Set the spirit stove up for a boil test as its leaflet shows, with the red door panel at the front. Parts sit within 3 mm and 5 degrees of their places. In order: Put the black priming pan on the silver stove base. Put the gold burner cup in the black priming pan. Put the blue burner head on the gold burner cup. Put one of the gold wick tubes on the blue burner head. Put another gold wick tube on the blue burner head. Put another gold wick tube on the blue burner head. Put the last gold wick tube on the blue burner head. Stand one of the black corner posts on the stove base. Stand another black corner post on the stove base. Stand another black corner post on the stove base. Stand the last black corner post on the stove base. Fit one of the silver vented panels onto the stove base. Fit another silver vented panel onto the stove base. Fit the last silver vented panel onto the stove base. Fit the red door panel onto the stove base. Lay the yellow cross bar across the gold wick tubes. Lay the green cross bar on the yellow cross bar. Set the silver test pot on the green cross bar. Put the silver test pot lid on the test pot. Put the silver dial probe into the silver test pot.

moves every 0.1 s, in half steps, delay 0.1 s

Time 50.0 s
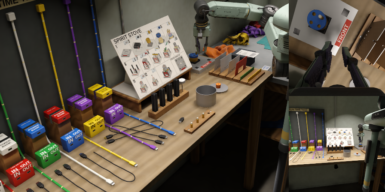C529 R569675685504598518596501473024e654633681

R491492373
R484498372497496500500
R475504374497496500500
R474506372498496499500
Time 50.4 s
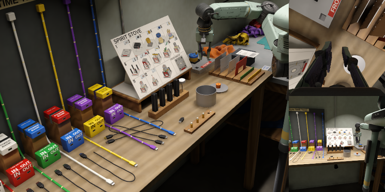C529 R568672662504598518597501476024e648628679

R471508373498496499500
R471510373
R474510372497498500500e398506476
R475510374e393514472
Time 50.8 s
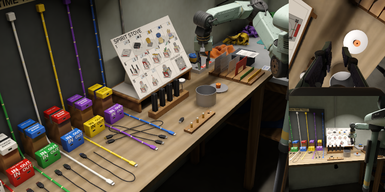C529 R562674632504598518598500479024e631622675

R476510372497498500500e395498456
R479508372e394500448
R482510374e393514442
R482514374e402506431
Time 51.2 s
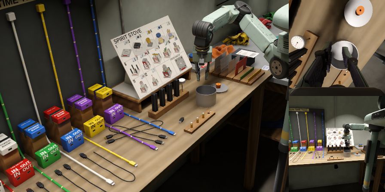C529 R557676605504598518598500480024e608623666

R483518377e413496422
R486524376499498502500e407520420
R488536390e415536426
R489548409
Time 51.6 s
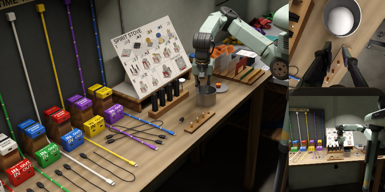C529 R553680578503598518598500480024e588625650

R494548445
R496542475
R499526494
hold
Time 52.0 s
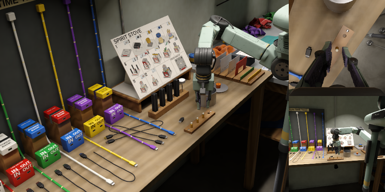C529 R552689565503598518598500481024e578630640

R499500502
hold
hold
hold
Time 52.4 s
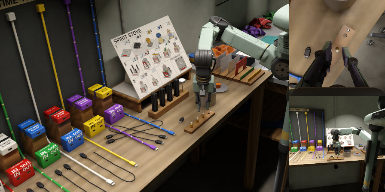C529 R551690565503598517598500481024e578630640

R500512500
R503524500
R503528500
R502526501
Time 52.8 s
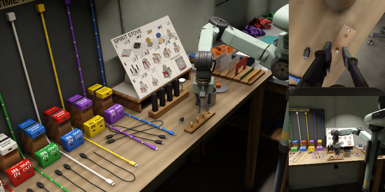C529 R552693565503598517598500481024e577631640

R500522500
R500518500500500500484
R500514500
R500508500
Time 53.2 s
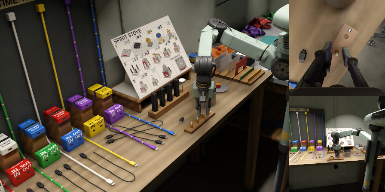C529 R552698565503598517598500481024e576633641

hold
hold
hold
hold
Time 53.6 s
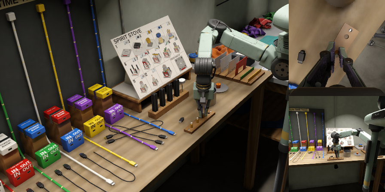C529 R552699565503598517598500481008e576634641

R500500500
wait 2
R500480500
R500456503
R501432518
R503418540
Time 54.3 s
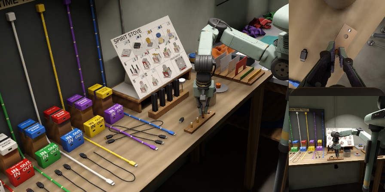C529 R552695565503598517598500481008e577632641

R504422571500502500500
R508434596501504498500
R510450613501504498500
R511464618501504498500
